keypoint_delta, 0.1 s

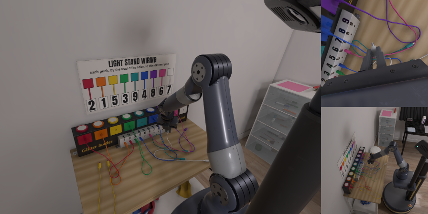R 77 589 782, 11 92 39, 96 0 -28, 12. Base. Camera 712, 3 49 87, 100 -5 0

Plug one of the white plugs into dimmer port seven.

R469498512474499493453499514 B500500500
